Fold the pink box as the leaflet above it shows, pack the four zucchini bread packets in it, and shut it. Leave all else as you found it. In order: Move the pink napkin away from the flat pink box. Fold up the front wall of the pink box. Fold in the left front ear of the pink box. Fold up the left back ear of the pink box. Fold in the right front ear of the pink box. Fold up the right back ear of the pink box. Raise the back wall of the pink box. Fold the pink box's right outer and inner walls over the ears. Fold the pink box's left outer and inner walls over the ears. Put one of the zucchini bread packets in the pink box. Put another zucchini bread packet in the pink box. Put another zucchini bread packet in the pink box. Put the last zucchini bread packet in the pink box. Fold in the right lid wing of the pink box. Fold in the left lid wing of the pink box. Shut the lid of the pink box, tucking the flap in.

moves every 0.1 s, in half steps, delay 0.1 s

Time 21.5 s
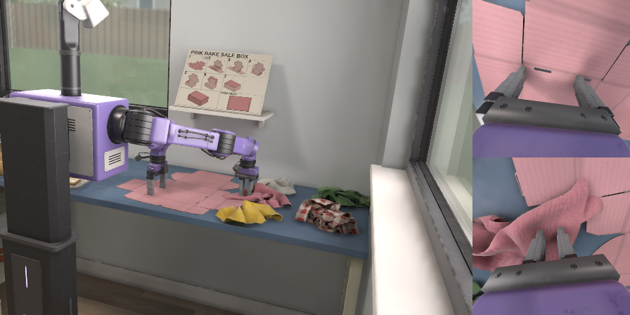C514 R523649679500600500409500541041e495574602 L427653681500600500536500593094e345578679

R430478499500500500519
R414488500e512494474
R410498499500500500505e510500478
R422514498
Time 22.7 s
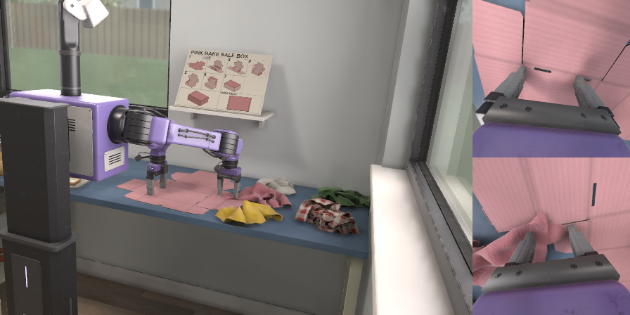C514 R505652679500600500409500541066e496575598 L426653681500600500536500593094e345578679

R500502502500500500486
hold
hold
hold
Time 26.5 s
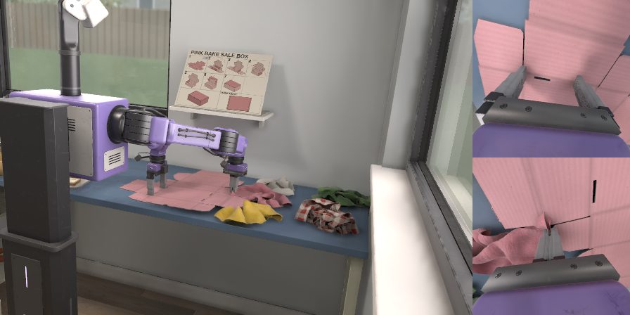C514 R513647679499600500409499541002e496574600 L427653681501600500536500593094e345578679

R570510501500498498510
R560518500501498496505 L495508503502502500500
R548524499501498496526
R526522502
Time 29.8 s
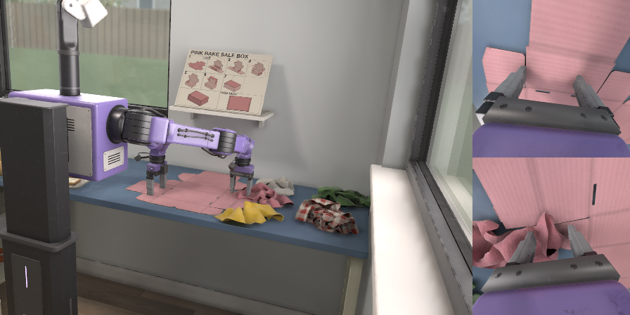C514 R518650679500600500407500536061e495575602 L426653681500600500536500593094e345578679

hold
hold
R503506503500500500500
R503506503500500500479
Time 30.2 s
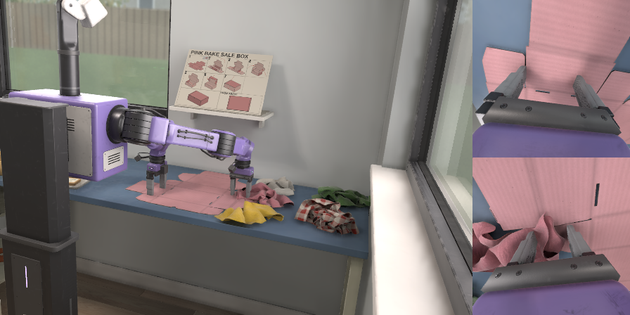C514 R518651679500600500407500536061e495576602 L426653681500600500536500593094e345578679

hold
hold
hold
R501502504500500500490
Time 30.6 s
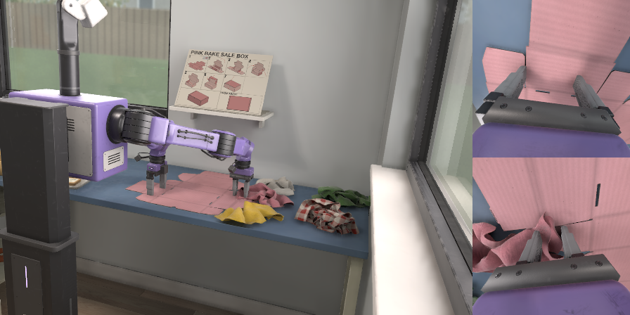C514 R518651679500600500407500536040e495576601 L426653681500600500536500593094e345578679

R503502505500500500490
R503504505500500500490
R503504505
R503504505498500501497
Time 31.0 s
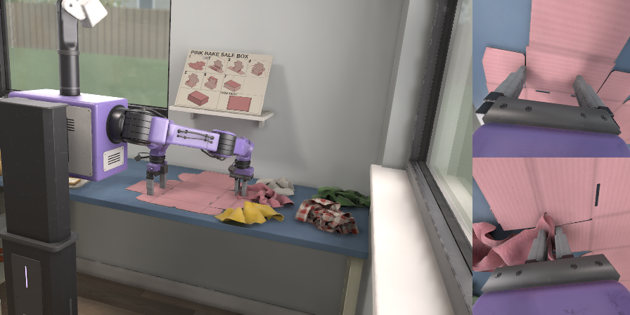C514 R518651679501600500407501536020e495576601 L426653681500600500536500593094e345578679

hold
R503504505500500500492
R501504504500500500492
R501506504500500500495
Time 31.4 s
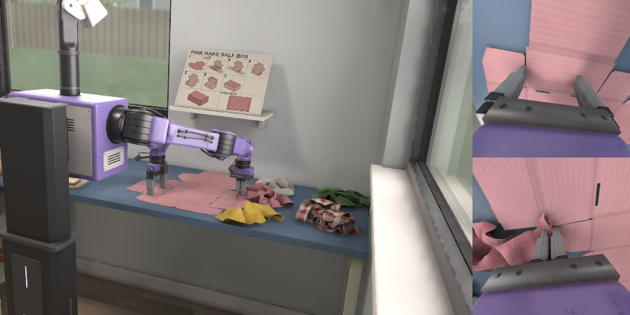C514 R518651679501600500407501536008e495576601 L426653681500600500536500593094e345578679

hold
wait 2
R499506506
R501500506
R507494506
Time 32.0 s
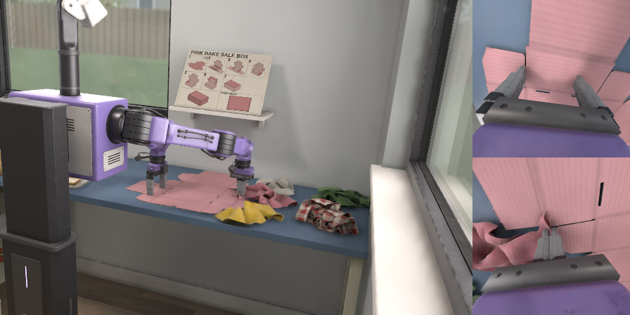C514 R519651678502600500407502537004e495576601 L426653681500600500536500593094e345578679

R515486506
R523480506
R534480506
R544484505
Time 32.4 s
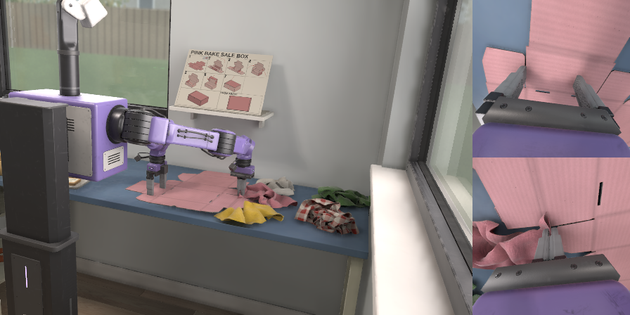C514 R519649679500600500407500537004e495575602 L427653681501600500536500593094e345578679

R555490501
R565494502
R505506503500500502500 L505504503500500502500
hold
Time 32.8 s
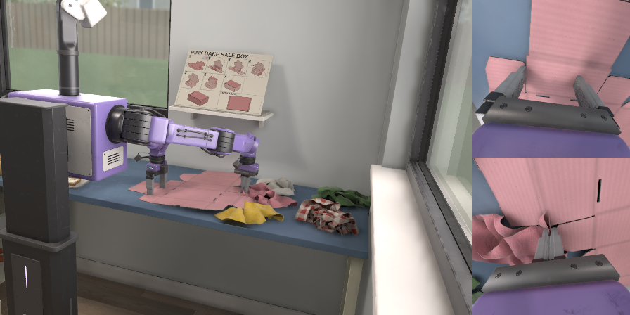C514 R524647680499600500407499537004e493575605 L427653681501600500536500593094e345578679

R477508503500500502500 L505502503498500500500
hold
R480506507 L505502503499498498500
R486502507
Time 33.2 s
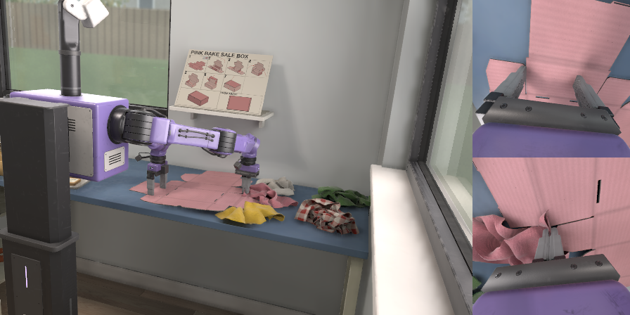C514 R523648679499600500407499538003e494574603 L427653681500600500536500593093e346578679

hold
hold
hold
hold
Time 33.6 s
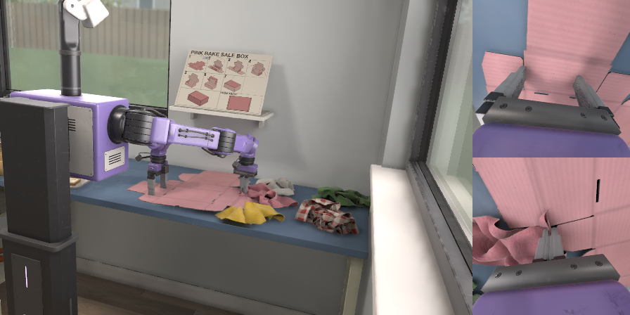C514 R522648680498600500407498538003e494574604 L427653682501600500535500594094e345577679

L500506500
L500508500
L500512500
L500516500
L500518500
R498502501 L500520500
hold
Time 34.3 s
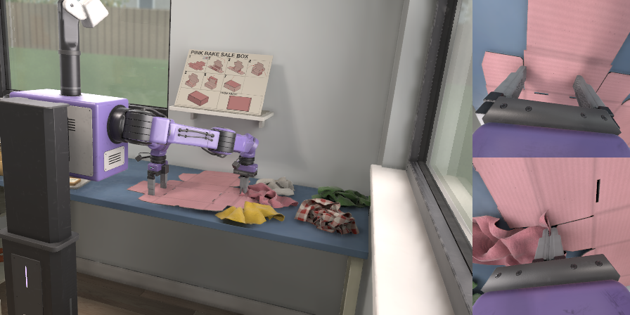C514 R522648680498600500407498537003e494574604 L427653682501600500535500594094e346577679

hold
R498502501
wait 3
R499502504
R501502506
R504504509
R507504514
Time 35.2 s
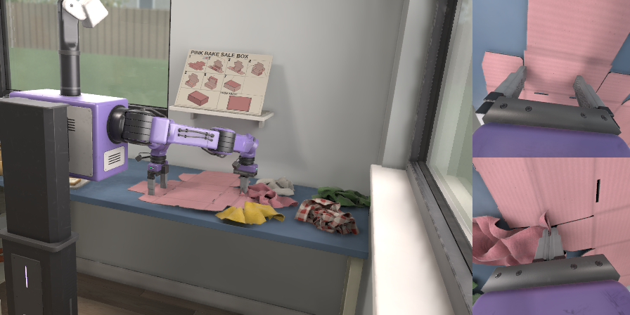C514 R522648680498600500407498537003e494574604 L427653682501600500535500594094e346577679

R508504516
R512504519
R514504518
R503504503500500500500 L501502502500500500500
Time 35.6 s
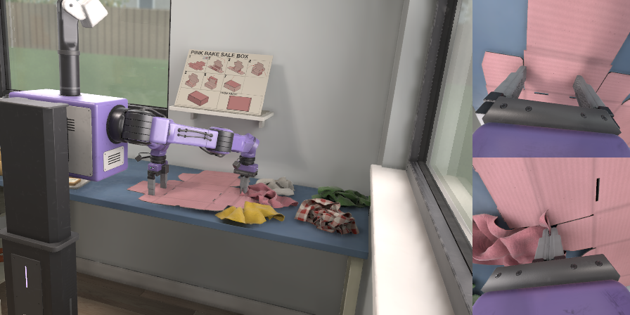C514 R522648682497600500407497538003e492575608 L427653682501600500534500594094e346578679

R502502499 L501502502
hold
hold
R500500498500498500500
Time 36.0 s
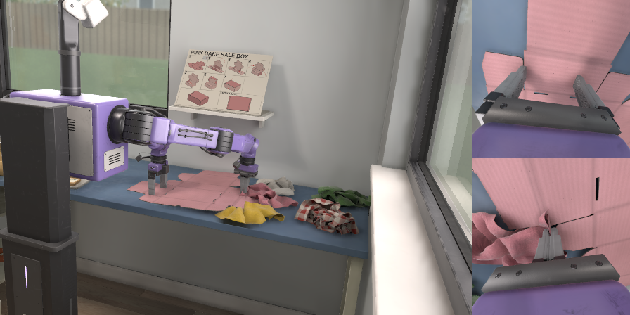C514 R522648682497600500408497538003e493574607 L428653682501600500534500594094e346577679

hold
hold
R500500498500498500500 L498504501
R500502498 L500506502
R502506499 L500512502
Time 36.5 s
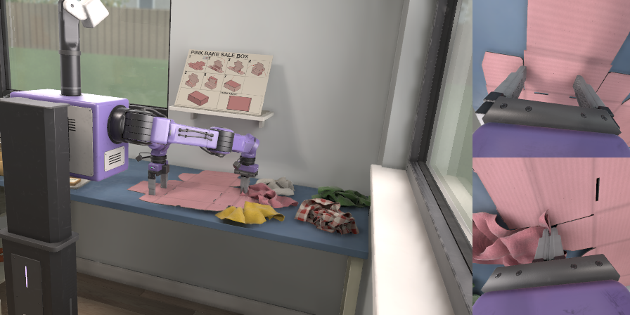C514 R522648682497600500407498538003e493574606 L428653682501600500534500594094e346577679

R502512499 L498516501
R502516500 L498520501
R502516500 L498522501
L498524501
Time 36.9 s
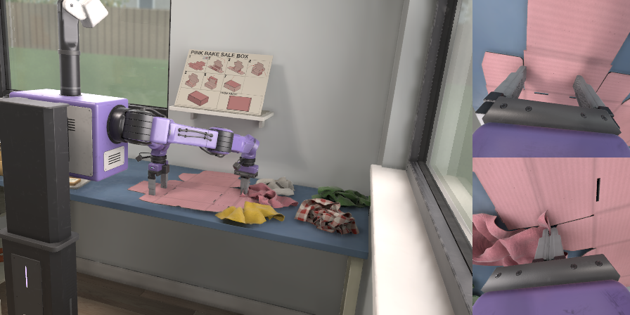C514 R522650682498600500407498538003e492575607 L428653682501600500534500594094e346577679

hold
hold
hold
R503506505
R502506507
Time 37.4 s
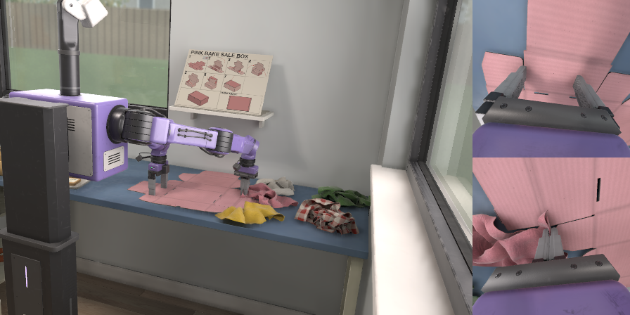C514 R522650682498600500407498538003e492575607 L428653682501600500534500594094e347577679

R504506509
R505504514
R506504518
R507504520
